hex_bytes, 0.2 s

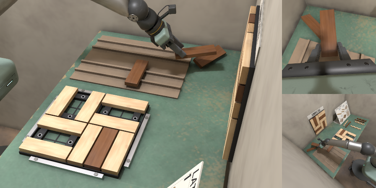R 138 674 1065, 70 71 5, 6 0 -100, 45. Camera 765, 0 64 77, 100 1 0

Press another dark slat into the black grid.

7FF7FD7FF8018007FFAE8
